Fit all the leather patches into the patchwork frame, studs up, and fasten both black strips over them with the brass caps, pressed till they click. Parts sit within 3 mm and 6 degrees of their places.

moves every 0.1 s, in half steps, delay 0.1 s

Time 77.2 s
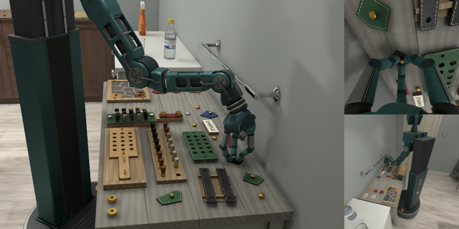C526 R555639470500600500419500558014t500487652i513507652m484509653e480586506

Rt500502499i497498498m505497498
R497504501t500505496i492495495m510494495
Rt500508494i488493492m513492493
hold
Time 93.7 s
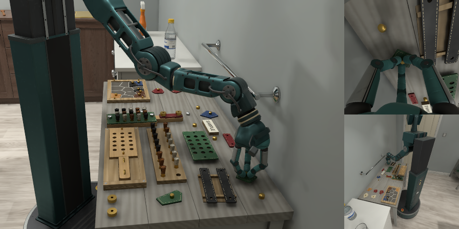C526 R560636446504600497424505565007t500490652i511506652m488507652e488574492

R494464513478498466500
R487452529478496463500t500505498
R481444551480494467500
R471456583489492479500
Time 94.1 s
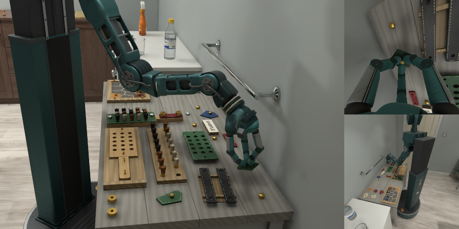C526 R558627450528595483428532561007t500490652i511506652m488507652e475587501

R463474611498488492500i493496496m507496496
R458490624503486499500
R454498626505484503500
R452500625507484509500
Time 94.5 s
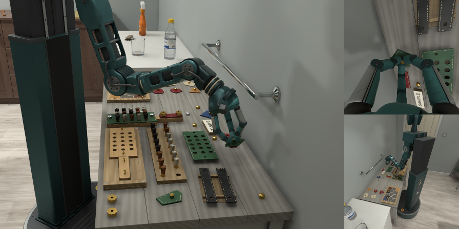C526 R550622472535592484425538554007t500490652i511506652m488507652e461596513

R451500624510484515500
R452502623511482521500
R450502622511482525500
R447500622510482530500
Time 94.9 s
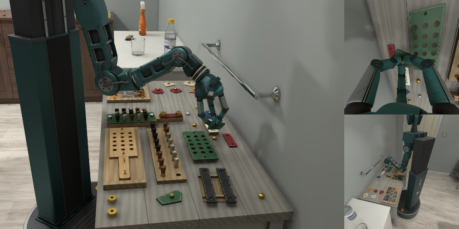C526 R540622498526596493415527546007t500490652i511506652m488507652e451599521

R446500621507482530500
R443500622507482527500
R439502620504482524500
R438502619502480520500
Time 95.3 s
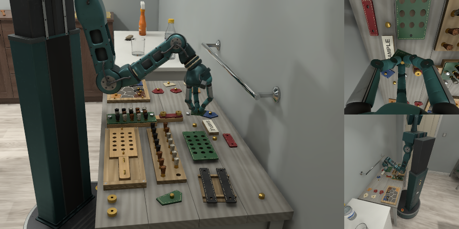C526 R527622524508600499407508536007t500490652i511506652m488507652e450600525

R436500618501480514500
R433500619500480507500
R429500618501478503500
R428502615502478501500
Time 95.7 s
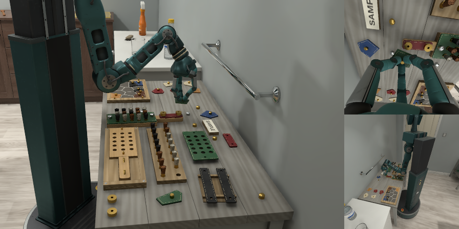C526 R513622548501600499402501522007t500490652i511506652m488507652e446600529

R428502615502478501500
R426502614501478503500
R425500613501478503500
R423500612502478501500
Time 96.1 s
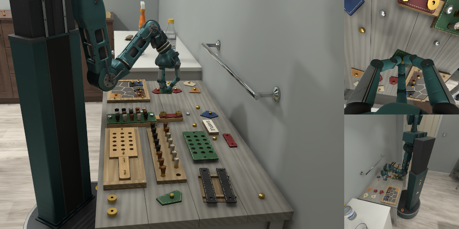C526 R498622572501600499400501506007t500490652i511506652m488507652e442600532

R421500611502478501500
R420500610501478503500
R420502610501480503500
R420508606502480501500
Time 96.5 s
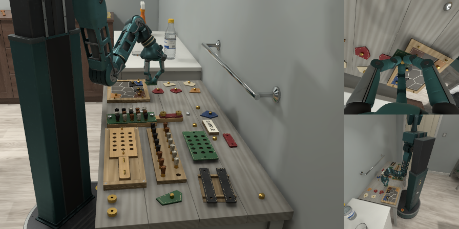C526 R479622598501600499401500488007t500490652i511506652m488507652e441599543

R424516599502482501500
R440536576502486501500
R461550549502490501500
R482548522
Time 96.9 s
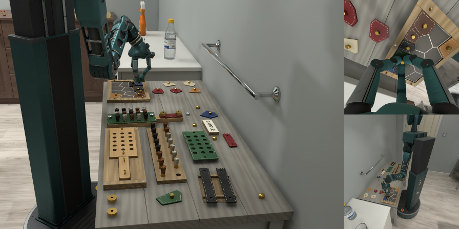C526 R467628613501600499402501479007t500490652i511506652m488507652e439597550

R493534508
hold
R500504500
hold
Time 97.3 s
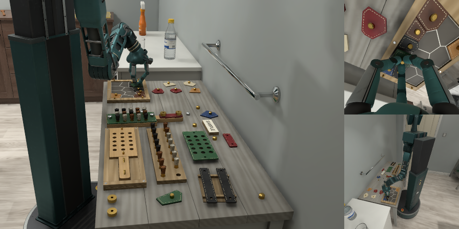C526 R466634615500600500403500477007t500490652i511506652m488507652e438597549

hold
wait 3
R503504499
R504508500500498500500
R504510500
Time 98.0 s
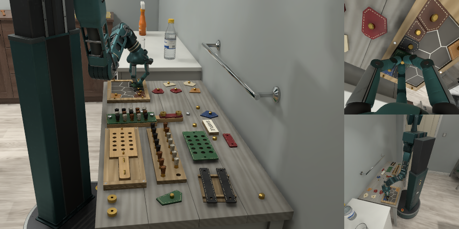C526 R466634615500600500403500477007t500490652i511506652m488507652e438597549

R502508501
R500508500
R500508500
R500506500
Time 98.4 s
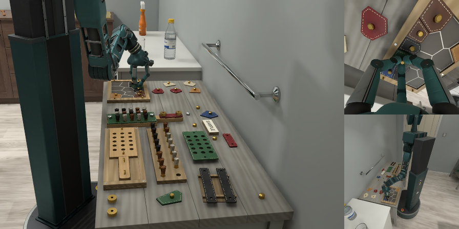C526 R466636615500600500403500477007t500490652i511506652m488507652e439598549

hold
R500502500
R502502501
hold
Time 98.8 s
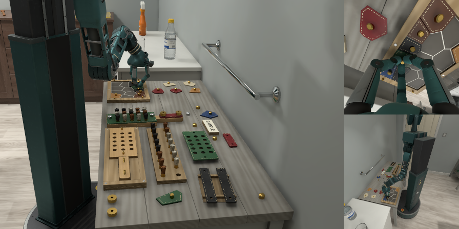C526 R467637615500600500403500477007t500490652i511506652m488507652e439598548

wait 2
Rt500502499i496498498m504498498
R501500498t500499500i499500500m501500500
R501498498i501500500m499500500
Rt500498500i502501500m499501500
R502496501t500498500i502501500m498501500
R500490500t500497500i503501500m498501500
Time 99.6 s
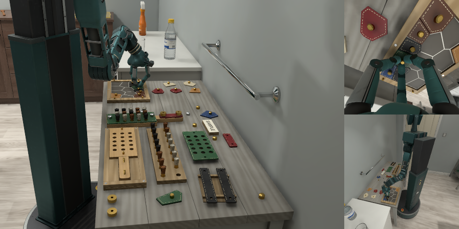C526 R467637615500600500403500477011t500489652i513507652m487508652e439598548

R500482500t500490500i507504500m493504500
R502474501t500488500i508505500m492505500
R512458503500504500500m494504500
R530444504499510502500
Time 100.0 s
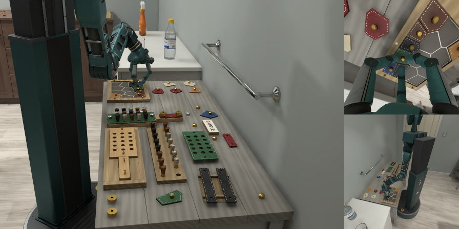C526 R467632615500600500403500477028t500478652i519511652m480511652e439597550

R565450511499518502500
R598466519498528499500
R616484532495536497500
R618498541495538497500
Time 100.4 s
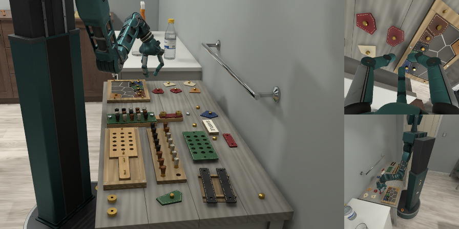C526 R486623619500600498400500497033t500475652i522512652m479512652e448591562

R609504547496536495500
R600504546495532492500
R602504536497532493500
R606506517500532496500
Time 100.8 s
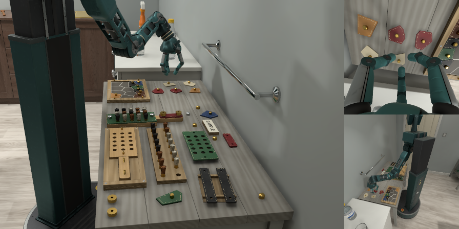C526 R506624628502600494402503518033t500475652i522512652m479512652e458582574

R608512488505528499500
R604520462509522501500
R583530452508516502500
R559534456506510501500
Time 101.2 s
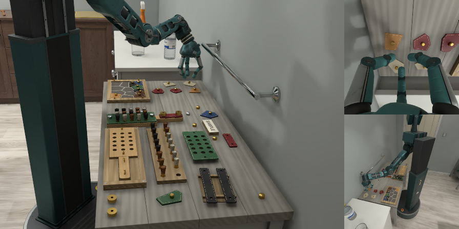C526 R528627624501600497407502537033t500475652i522512652m479512652e471571579

R531532472504504500500
R512526488503502499500
R501516498
hold
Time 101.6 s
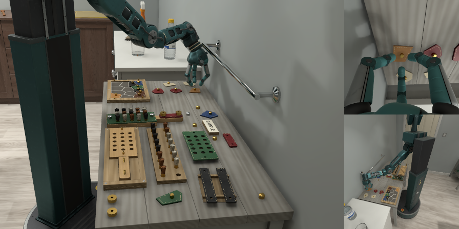C526 R534633619500600500408500540033t500475652i522512652m479512652e476571575

hold
hold
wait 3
R499512497t500505500i496498500m504498500
R499522497
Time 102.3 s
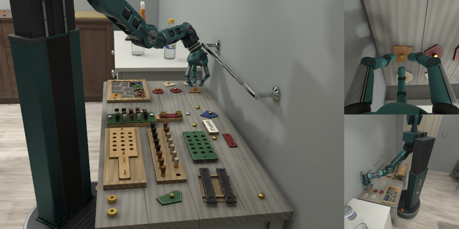C526 R534634619500600500408500540033t500475652i522512652m479512652e476571575

R499526497t500505500i496498500m504498500
R500522500t500505500i496497500m504497500
R500518500t500505500i496498500m504497500
R499512502t500505500i496498500m504497500
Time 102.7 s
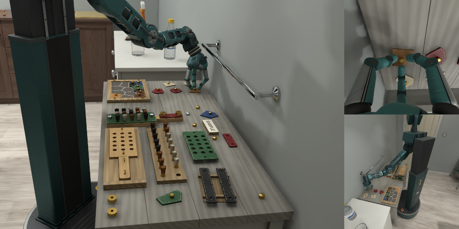C526 R534638618500600500408500540023t500481652i518510652m483510653e476571575

Rt500505500i496497500m504497500
Rt500505500i496498500m504498500
R500504500t500505500i496498500m504498500
Rt500499500i496498500m504498500
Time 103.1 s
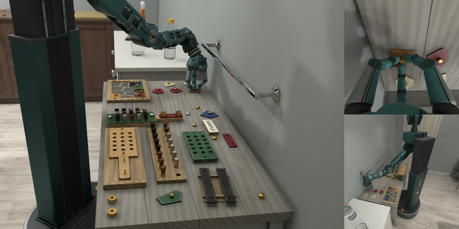C526 R534639619500600500408500540012t500487653i513507652m488507652e476570576

R498502499i500500499m502499500
Rt500504498i495497497m504497497
Rt500509496i491495494m509495494
Rt500512495i487493493m512493493
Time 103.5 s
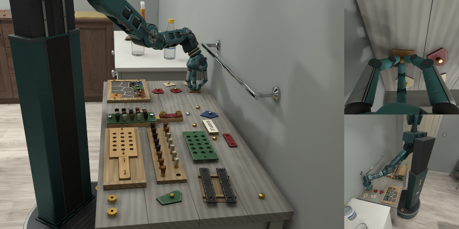C526 R534639619500600500408500540010t500487653i512507652m490506653e476570575

Rt500509496i489493494m510494494
Ri490494495m509495495
R500496500t500507497
R500488500i491495496m508496496
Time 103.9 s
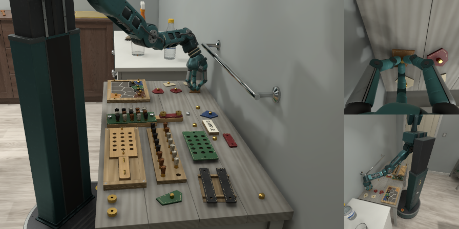C526 R534639619500600500408500540007t500489652i511507652m490506652e476571575

R499474502t500506497i491496496m507496496
R491454511503506499500i492496496
R480438525508514498500i492496496
R461440553517528499500i492496496m507497496
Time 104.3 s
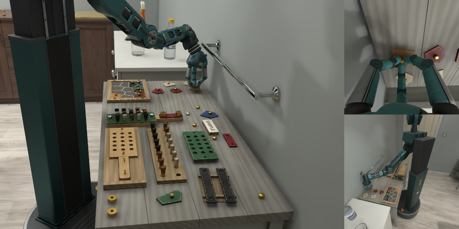C526 R533634619500600501409500542007t500489652i511507652m490506652e475571575

R446454575526544499500i492496496m507497496
R438472584535558500500
R440488581540566503500
R445494567544570508500
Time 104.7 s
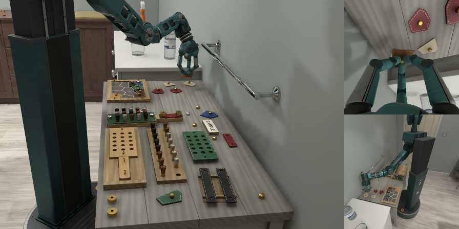C526 R523624634504598518425491566007t500489652i511507652m490506652e471570580

R450494556545572511500i491497496m507497497
R453494544545574515500i491497496m507497497
R453494535541576520500i491497496m507497497
R452494525538576525500i491497495m507497496
